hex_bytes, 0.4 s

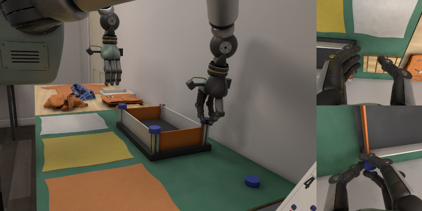R 166 218 766, -8 98 19, -44 -20 88, 28, tips 0 -20 142, 23 -13 140, 0 26 150, -23 -10 141. L -196 144 1029, 0 100 0, -45 0 89, 39, tips 0 29 145, 23 -27 147, 0 -28 147, -23 -27 146. Base. Camera 330, 1 23 97, 100 -4 0

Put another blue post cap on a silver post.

82780182B800800800E5E80081A7F38007F38008007DF7F48007F380D800800800800800800AEE800800800800800800800800800800800800800800800
